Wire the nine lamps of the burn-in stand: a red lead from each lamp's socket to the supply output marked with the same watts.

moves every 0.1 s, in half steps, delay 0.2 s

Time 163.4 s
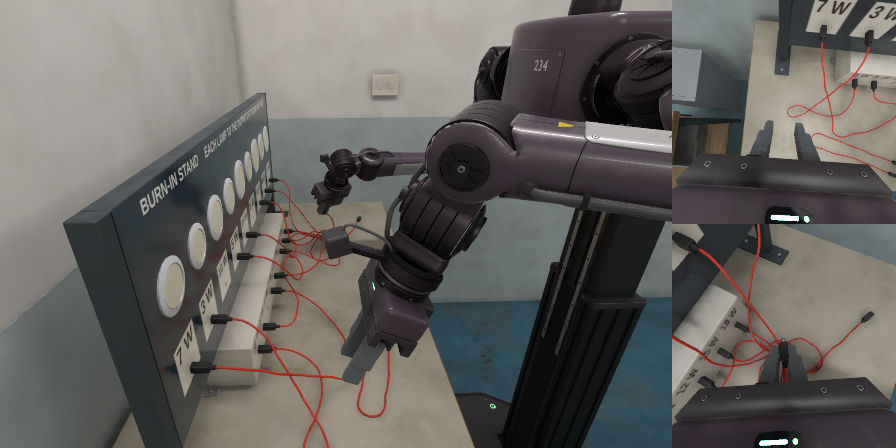C526 R487618512463583541574500567012e594578512 L506589329459591499497500600030e595522288

R428466406500430506500
R425466410500430506500
R430472421500440506500
R440480439500454506500
R454488463500472504500
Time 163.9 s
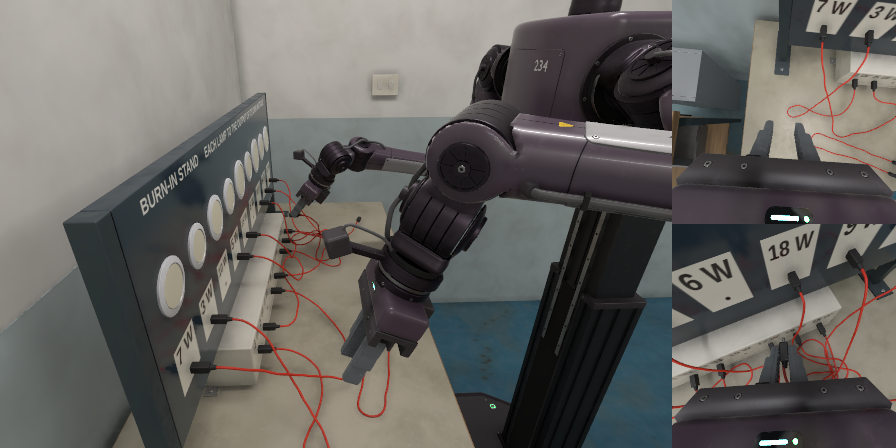C526 R465609484441580507512500599012e582581501 L506589329459591499497500600030e595522288

R470492485499486503500
R485496495
R494498500
R498498501
R499498503500500500500
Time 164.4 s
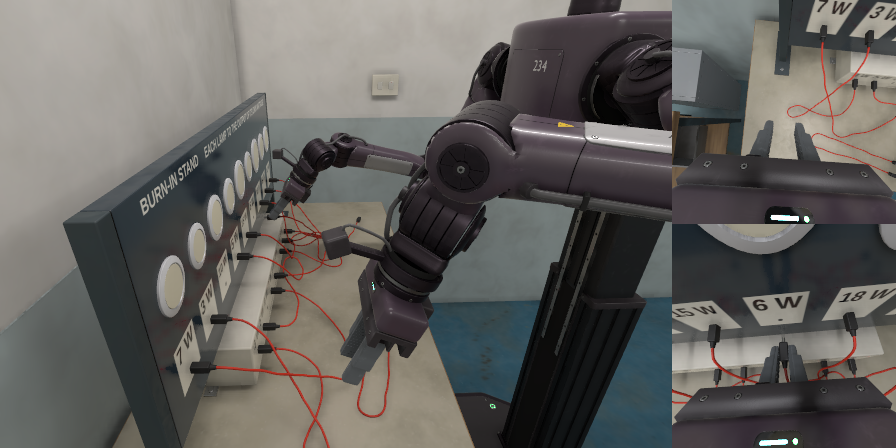C526 R457607479439579498497500600012e575580498 L506589329459591499497500600030e595522288

hold
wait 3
R503498503
hold
R503500503
hold
